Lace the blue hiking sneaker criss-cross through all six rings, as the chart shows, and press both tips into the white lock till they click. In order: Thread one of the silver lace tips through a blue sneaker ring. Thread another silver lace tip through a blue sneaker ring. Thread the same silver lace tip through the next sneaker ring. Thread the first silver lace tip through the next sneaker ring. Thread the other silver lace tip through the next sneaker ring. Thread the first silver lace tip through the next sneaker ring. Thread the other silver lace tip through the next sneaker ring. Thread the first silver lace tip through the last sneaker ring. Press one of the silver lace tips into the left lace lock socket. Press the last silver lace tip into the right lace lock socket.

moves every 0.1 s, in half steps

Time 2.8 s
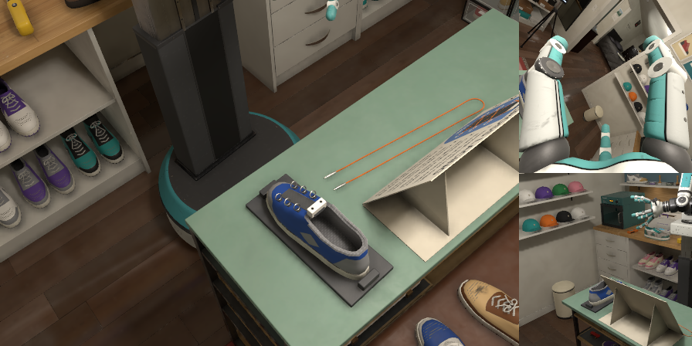C555 R515645452468515406406502533158t500410647i585472647m553573647r447573647l415472647e467571550

R496498500
Ri502499499l498499499
Ri510497495l490497495
Ri519494489l481494489
Ri518494489l482494489
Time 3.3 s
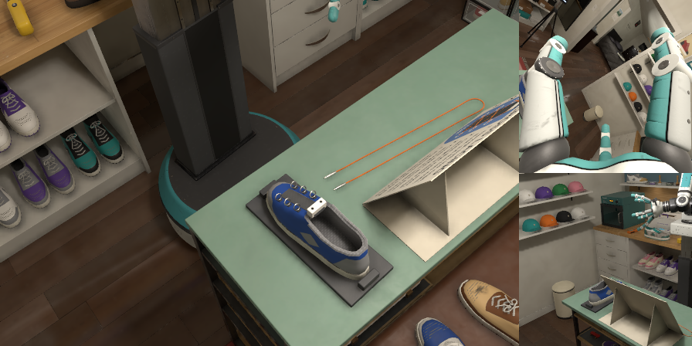C555 R515645452468515406406502533158t500410647i598468640m553573647r447573647l402468640e466571550

Ri516495489l484495489
Ri512496491l488496491
hold
hold
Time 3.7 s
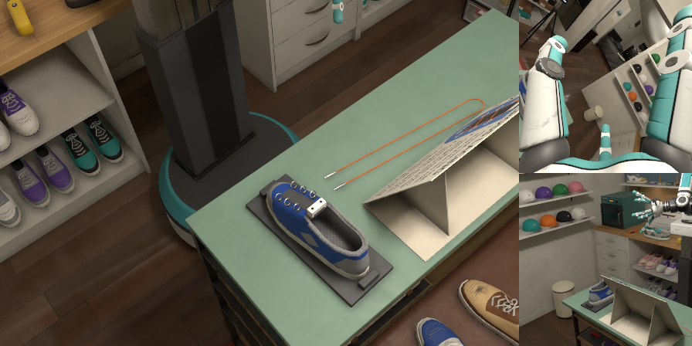C555 R515645452468515406406502533158t500410647i612464630m553573647r447573647l388464630e467571550

hold
B501496500
B502487499
B504474498
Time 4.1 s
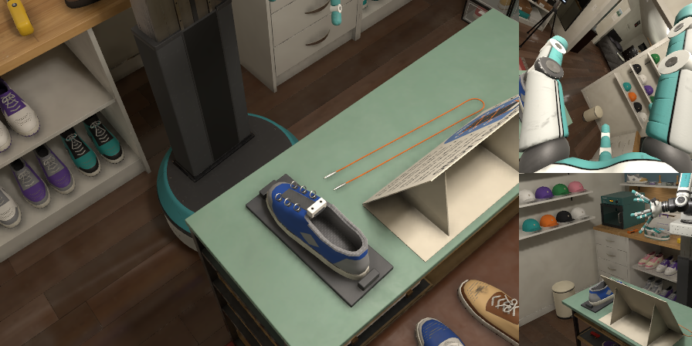C555 R513645450468515407406502533158t500410647i613463629m553573647r447573647l387463629e465571548

B506461497
R492500492 B507451496
B508444495
B509441495
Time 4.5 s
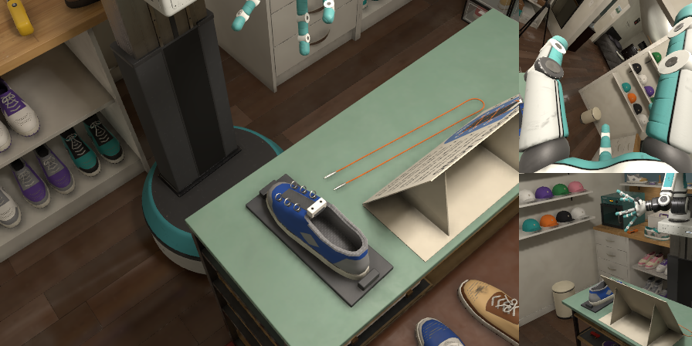C555 R496645430466515407406502534158t500410647i613463629m553573647r447573647l387463629e452571532

B509440495
B508442495
B507447495
B506455496
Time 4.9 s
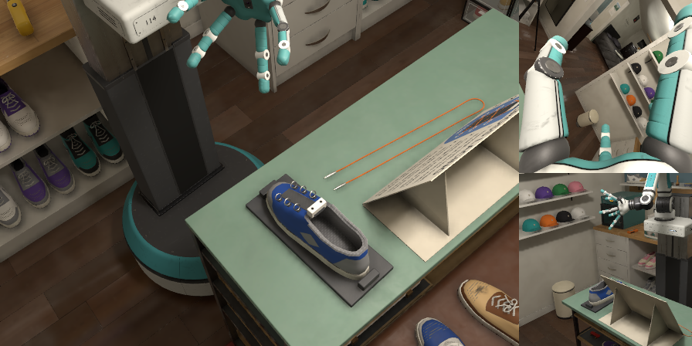C555 R478645410465515408407502536158t500410647i613463629m553573647r447573647l387463629e435571511

B505465497
B504478498
B502491499
hold
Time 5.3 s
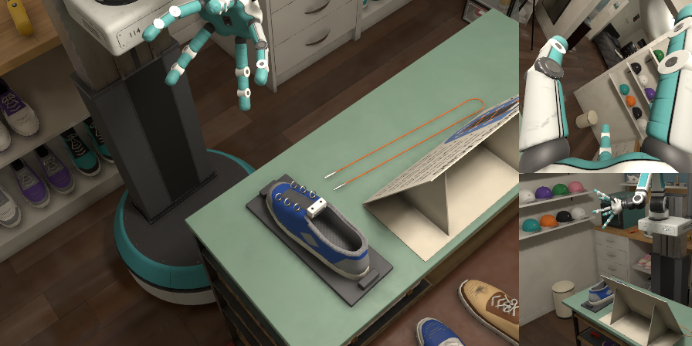C555 R472645402465515408407502536158t500410647i613463629m553573647r447573647l387463629e428571503

hold
hold
hold
hold
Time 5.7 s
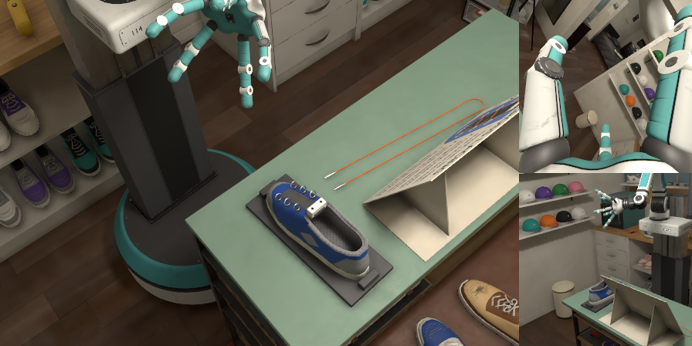C555 R473645404465515408407502536158t500410647i613463629m553573647r447573647l387463629e428571503

hold
hold
R476522503509512484500t500501500m499499500r501499500
R456548506520526467500t500505500m497496500r503496500
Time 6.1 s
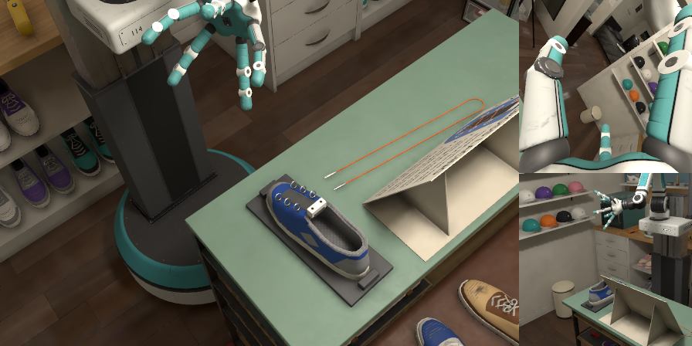C555 R470649404460523411410508542158t500411647i613463629m552572647r448572647l387463629e428571503

R454554510522530463500t500508500m495494500r505494500
R461552514520530461500t500510500m494492500r506492500
R469550518520530459500t500510500m494492500r506492500
R477548521520532459500t500508500m494491500r506491500
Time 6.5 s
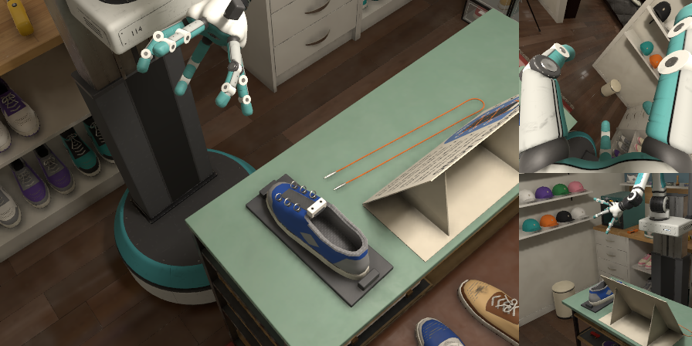C555 R463660407453546425425523561140t500422647i613463629m546563647r454563647l387463629e427570503

R483544523518532461500t500506500m494491500r506491500
R489542525516532461500t500505500m494491500r506491500
R497538526516532459500t500506500m494491500r506491500
R503534526514532459500t500507500m494491500r506491500
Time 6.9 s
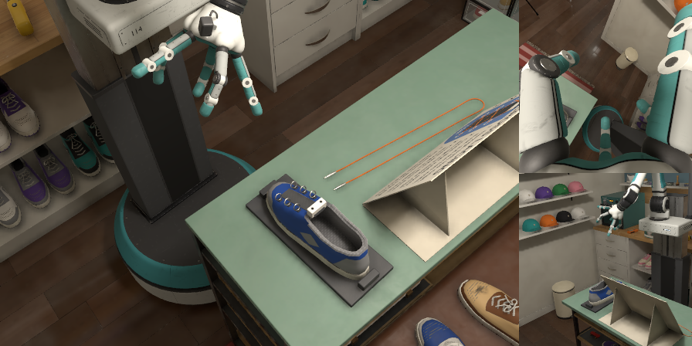C555 R461672414455571446455535582115t500431647i613463629m538551647r462551647l387463629e425570503

R507530524512534459500t500508500m493491500r507491500
R513526521512534461500t500508500m493491500r507491500
R519522521512534461500t500508500m493491500r507491500
R523518519512534459500t500508499m493491499r507491499
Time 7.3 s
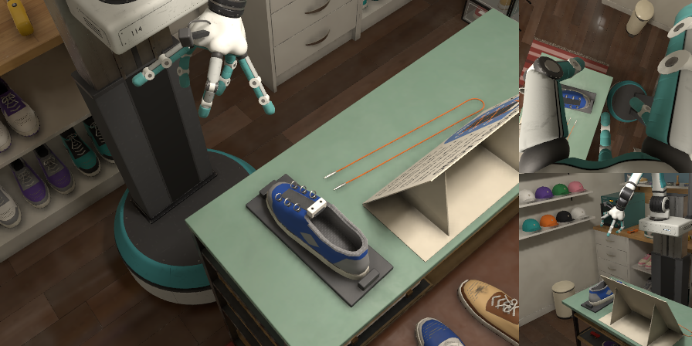C555 R466678420467587463490536593091t500441647i613463629m530541647r470541647l387463629e424570503

R527512515510534459500t500508499m493490495r507490495
R529506513508534462500t500509500m493490492r507490492
R533502510508536462500t500510500m494491489r506491489
R536498506508536462500t500511498m494492490r506492490
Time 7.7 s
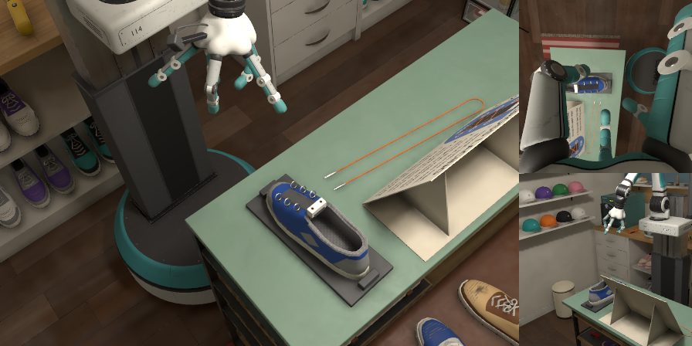C555 R474680422486596475525528593063t500452646i613463629m521528637r479528637l387463629e422570503

R538494500508536462500t500511494m494492494r506492494
R538488498508536462500t500511490m494492497r506492497
R538484494508536462500t500510489m494492499r506492499
R538480490508536462500t500510492m494491499r506491499
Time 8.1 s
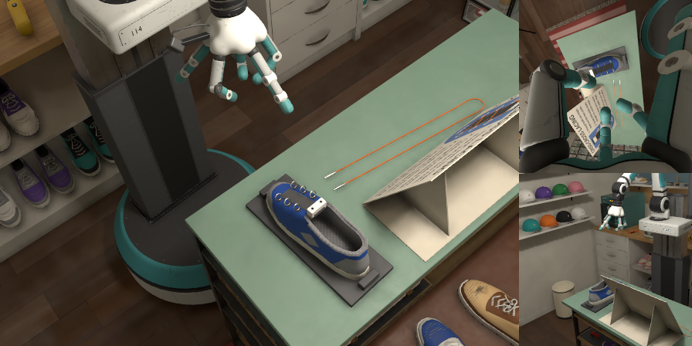C555 R484677422508598482556511582038t500467635i613463629m514519633r486519633l387463629e421570503

R537476484508538464500t500510496m497496500r503496500
R537470480506538464500t500508499m497496500r503496500
R535468478506538464500t500506500
R531464474506538464500t500505500
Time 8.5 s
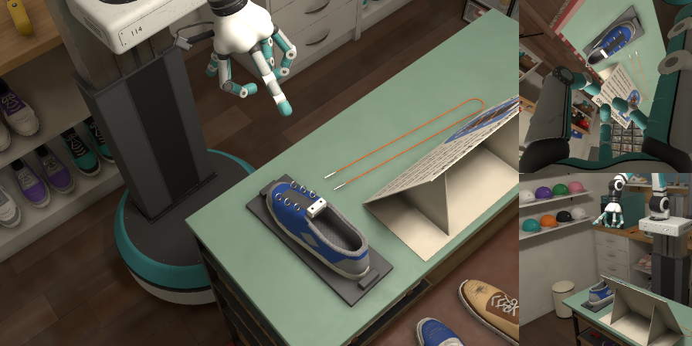C555 R492672418527594481576491565025t500476633i613463629m511515633r489515633l387463629e420570504

R528460468506538462500t500506500
R524460469506534466500t500505500
R511474481505522480500t500501499m499498499r501498499
R502490494t500503497i498501502m497496497r503496497l502501502
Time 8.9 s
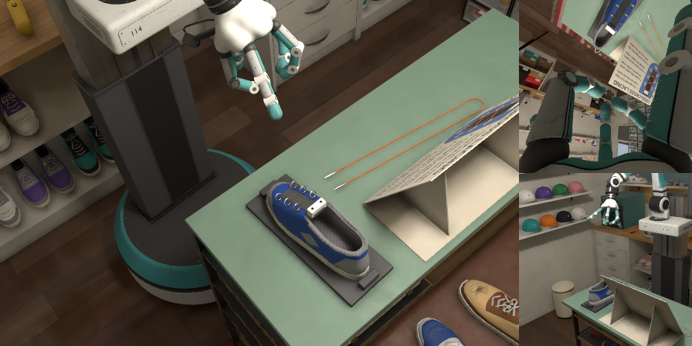C555 R498664412543587477585470543019t500481632i613463629m510513632r490513632l387463629e419570504

R498498500500500498500t500502500i500501500m500500499r500500499l500501500
Ri500500499m501501501r499501501l500500499
Ri501500499l499499499
Ri501499499l499499499
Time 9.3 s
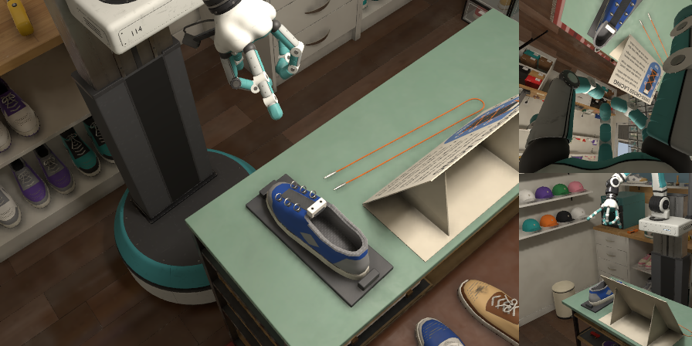C555 R498664412544587477585469544017t500483633i613464629m510513633r490513633l387463629e419570504

hold
R496498502
Rl499500499
hold
R496498500
hold
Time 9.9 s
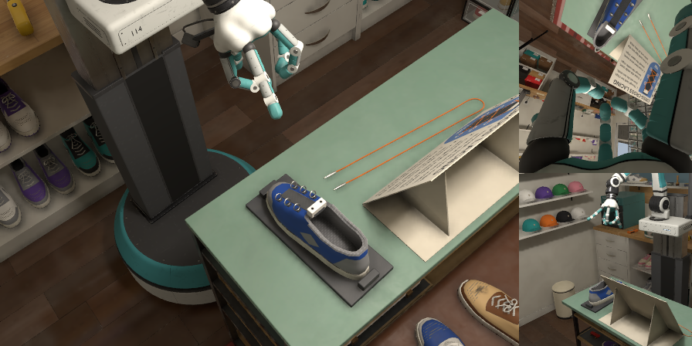C555 R498664412543587477584469544018t500483633i613463629m510513633r490513633l389464631e419569504

hold
R496500500
R496506500e500508500
R498516500e500518500
R498524500e500526502
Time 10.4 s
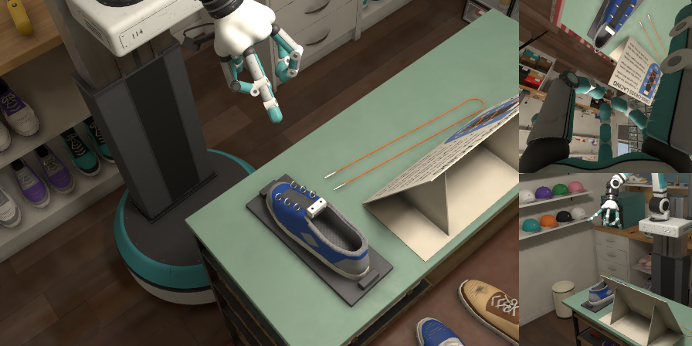C555 R498667412543587477585469544018t500483633i613463629m510513633r490513633l389464631e419571504

R498532500e498534502
R496538500e500540502
R498546500e500542500
R498552500e502542496
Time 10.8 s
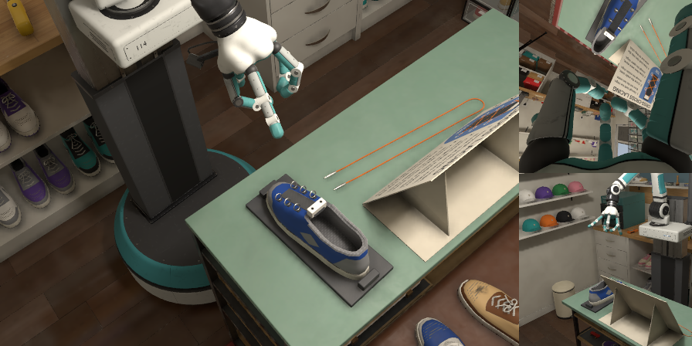C555 R498677412543587477585469544018t500483633i613463629m510513633r490513633l389464631e419580504

R498546500e500542498
R496540500e500542502
R496540502e498542502
R498540500e500542500
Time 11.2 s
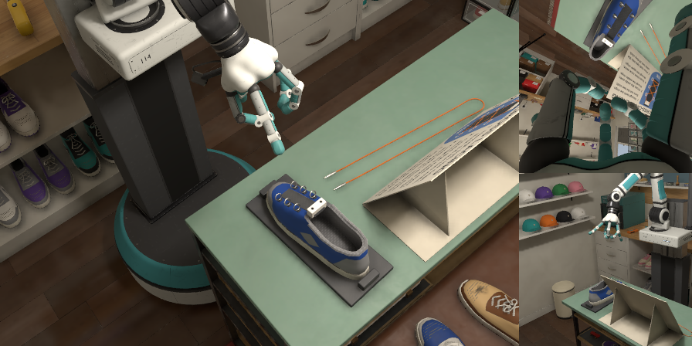C555 R498687412543587477585469544018t500483633i613463629m510513633r490513633l389464631e419589504

R498540500e500542500
R498538500e498542502
R498538500e498542502
R498540500e500542500
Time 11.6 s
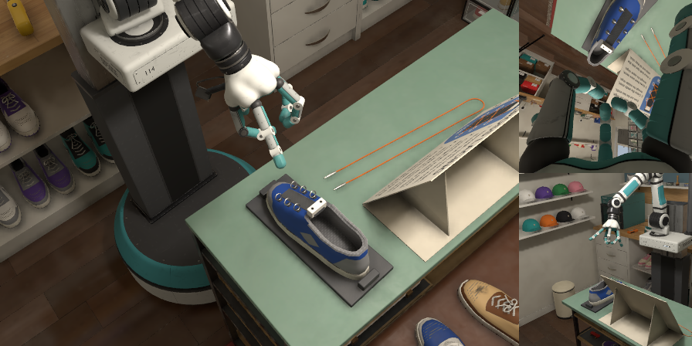C555 R498696412544587477584469544018t500483633i613463629m510513633r490513633l389464631e419599504

R496542500e500542500
R496540500e500542502
R498540500e500542502
R498542500e500542500
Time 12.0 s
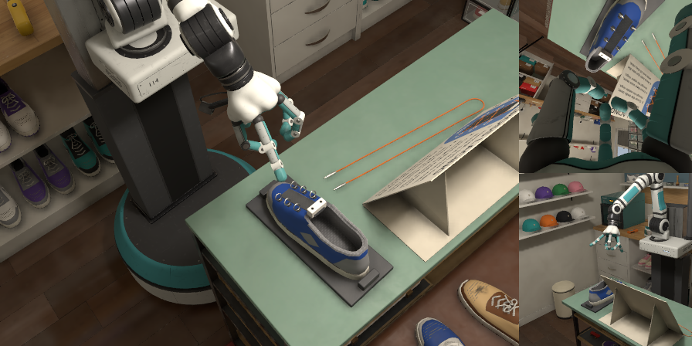C555 R498706412544587477584469544018t500483633i613463629m510513633r490513633l389464631e419608504

R498542500e500542500
R498540500e500542502
R498538500e498542502
R496540502e500542502
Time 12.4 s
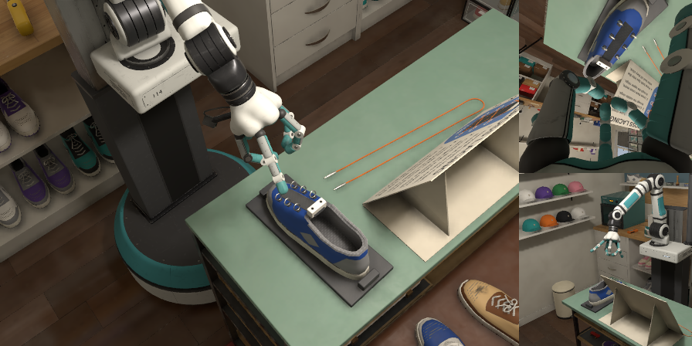C555 R498715412544587477584469544018t500483633i613463629m510513633r490513633l389464631e419618504

R496540500e500540502
R498538500e500540500
R498538500e500540500
R498538500e500540502
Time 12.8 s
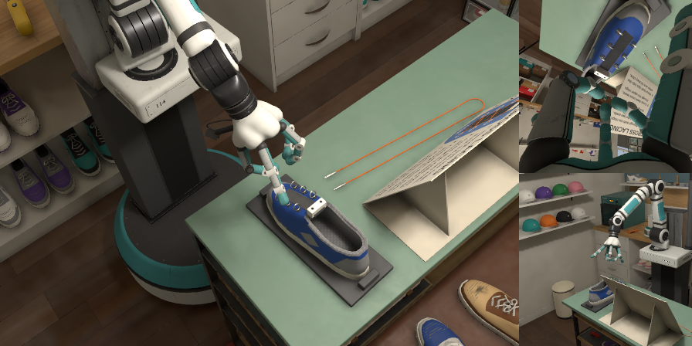C555 R498724412543587477584469544018t500483633i613463629m510513633r490513633l389464631e419627504

R498540500e500540500
R498538500e500540502
R498530500e498540504
R498522500e496536506
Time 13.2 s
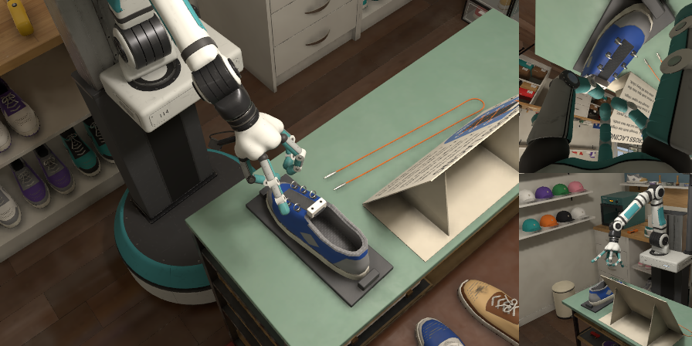C555 R498732412544587477584469544018t500483633i613463629m510513633r490513633l389464631e419636504

R498514500e498522504
hold
hold
hold
hold
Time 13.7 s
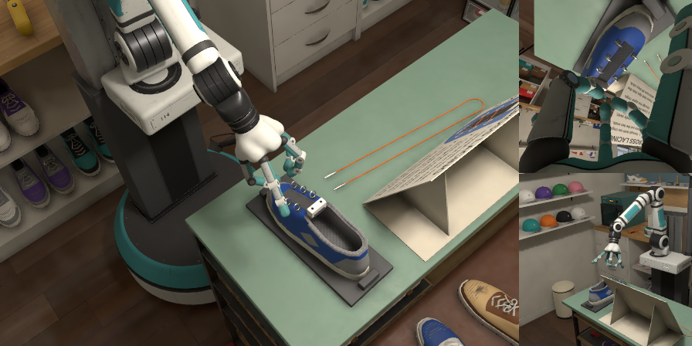C555 R498733412544587477584469544018t500483633i613463629m510513633r490513633l389464631e419639504

hold
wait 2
R498500504502512500500
R500500508504528498500
R503498512506540498500
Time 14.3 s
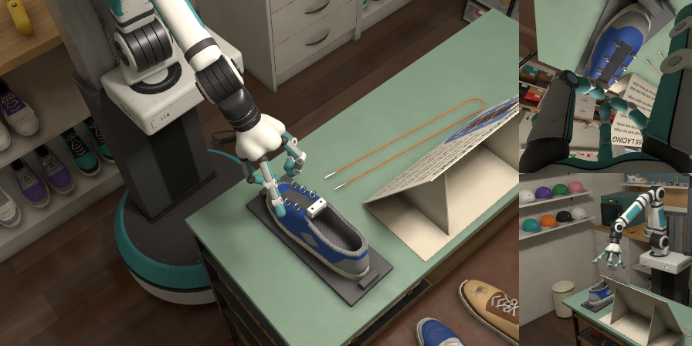C555 R498733412541587474588468534018t500483633i613463629m510513633r490513633l389464631e419638506

R503498514510548495500
R505498514510552495500
R505500516508554494500
R505500514506554492500
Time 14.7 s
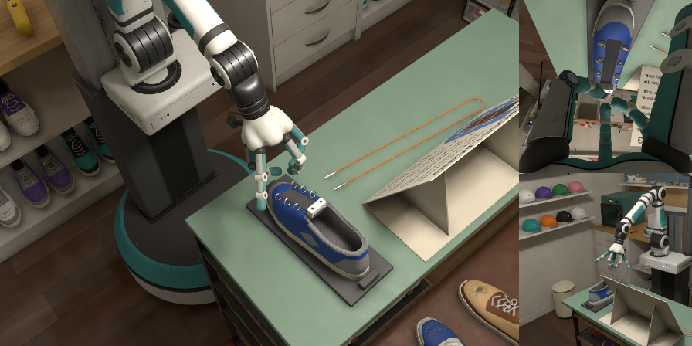C555 R499733415533588465593464497018t500483633i613463629m510513633r490513633l389464631e417638508

R503500514506554492500
R505500514506554492500
R505500514503554490500
R505500514501556488500
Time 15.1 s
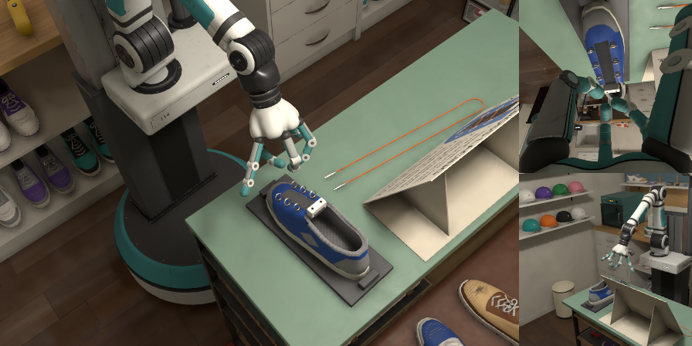C555 R500734418522587457581459459018t500483633i613463629m510513633r490513633l389464631e418638509

R505500514499556486500
R505500516499556484500
R505500516497558482500
R505500516495560482500
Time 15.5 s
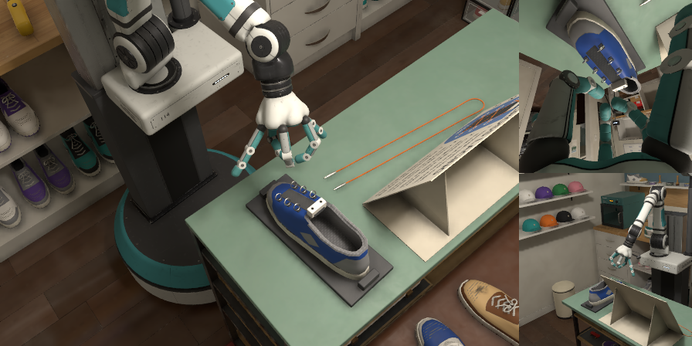C555 R502734421511585448551450430018t500483633i613463629m510513633r490513633l389464631e419638508

R505500516493562480500
R505500516493560478500
R503500512493548482500
R500500508493532486500
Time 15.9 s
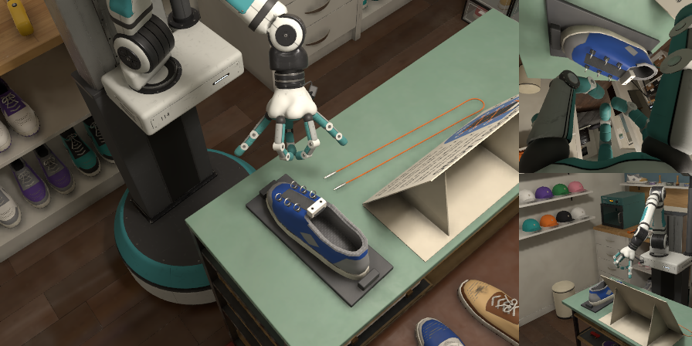C555 R503734424500581442514442420018t500483633i613463629m510513633r490513633l389464631e423639507

R498500504496516492500
R498500502500506498500
hold
hold
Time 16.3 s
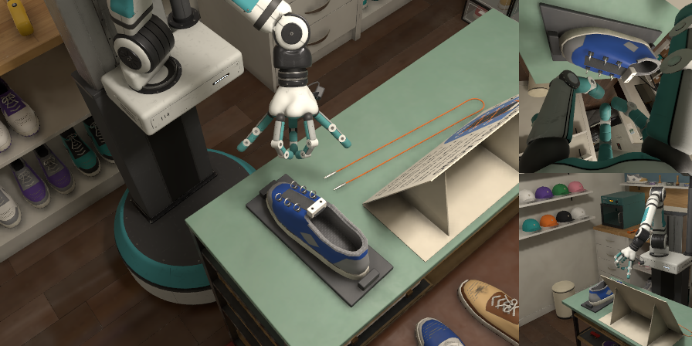C555 R503734425497580440503440420018t500483633i613463629m510513633r490513633l389464631e424639506

hold
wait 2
R508492502508496498500
R522488505518494497500
R541482510530490494500
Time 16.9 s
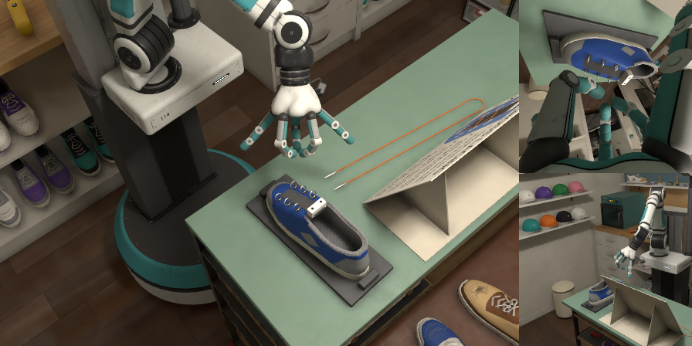C555 R505733425499583444504444417018t500483633i613463629m510513633r490513633l389464631e425639506

R555478513540486492500
R559474513544484490500
R557476511542484490500
R545482510534486490500
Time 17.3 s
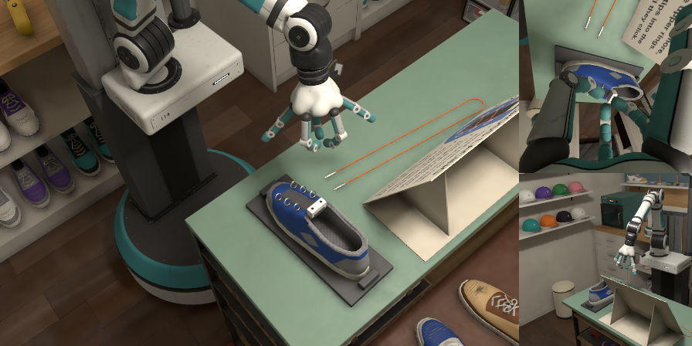C555 R519728429510596473511472405018t500483633i613463629m510513633r490513633l389464631e431641500

R530486506524490493500
R512492503
R500496502
hold
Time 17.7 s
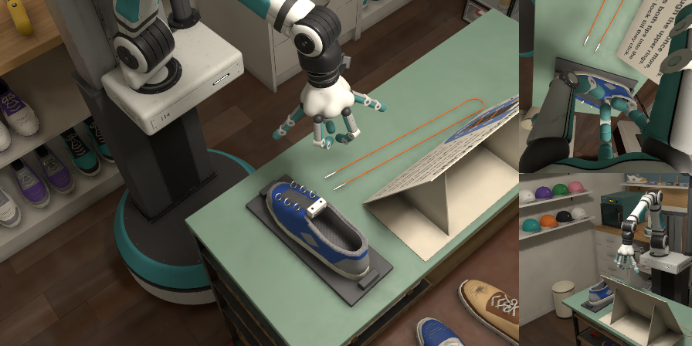C555 R523727431513598484515482403018t500483633i613463629m510513633r490513633l389464631e434642498

hold
hold
hold
R496498498
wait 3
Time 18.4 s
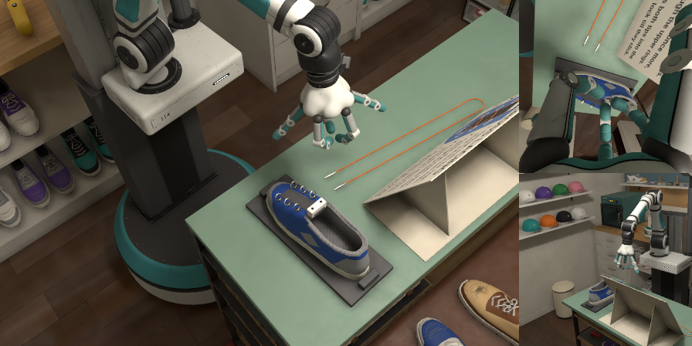C555 R523727431513598484515482403018t500483633i613463629m510513633r490513633l389464631e434642498

hold
R496504500e500506500
R496516500e500518500
R496530500e500532500
R496540500e502540498
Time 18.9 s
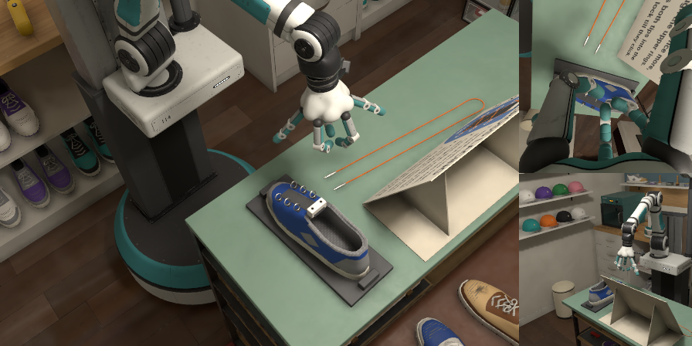C555 R523731431513598484515482403018t500483633i613463629m510513633r490513633l389464631e434645498

R496548500e502542498
R496546500e502542498
R498542500e502542498
R498538500e502542498
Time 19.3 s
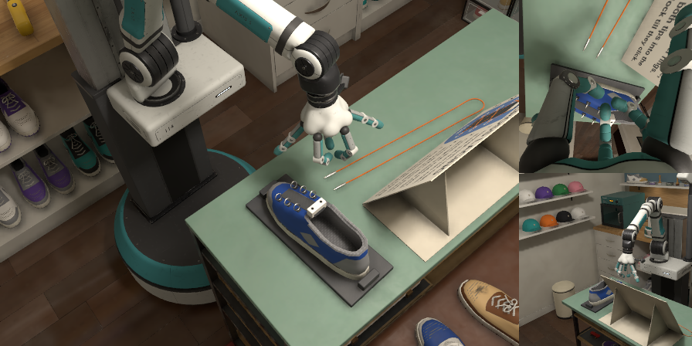C555 R523741431513598484515482403018t500483633i613463629m510513633r490513633l389464631e434655498

R496538500e500542500
R496538500e500542500
R496536500e500542500
R498538500e502542498
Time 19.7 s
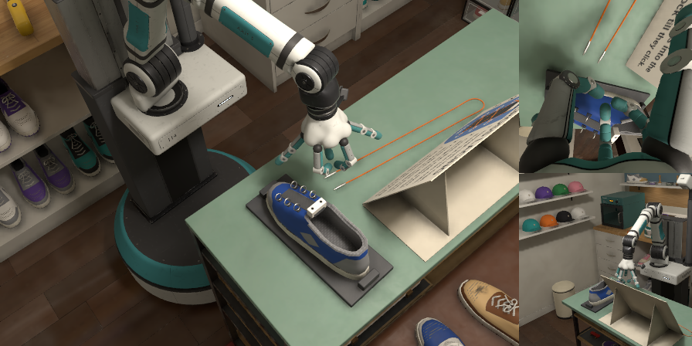C555 R523751431513598484515482403018t500483633i613463629m510513633r490513633l389464631e434664498

R498540500e502542498
R496540500e500542498
R496538500e500542500
R496536500e500542500
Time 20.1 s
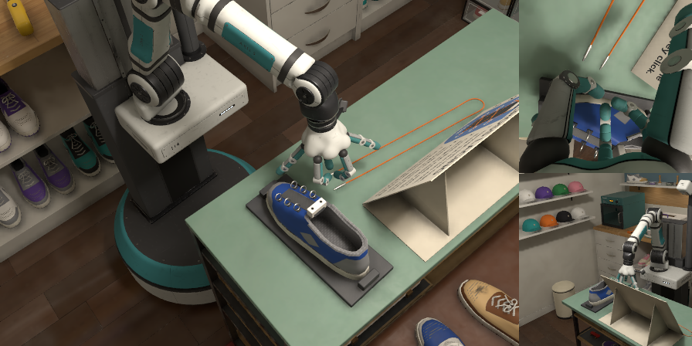C555 R523760431513598484515482403018t500483633i613463629m510513633r490513633l389464631e434673498

R498530500e500542500
R498520500e498534500
hold
hold
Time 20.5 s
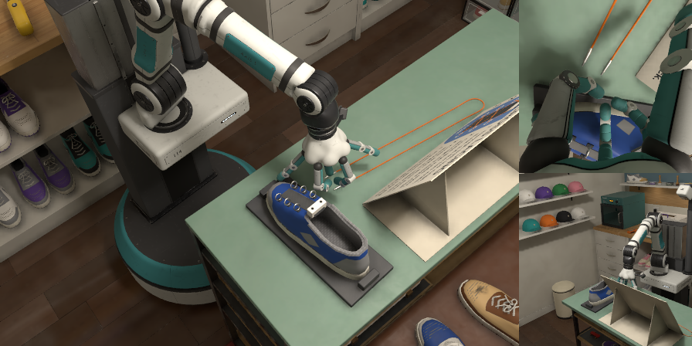C555 R523765431513598484515482403018t500483633i613463629m510513633r490513633l389464631e434680498

hold
hold
hold
hold
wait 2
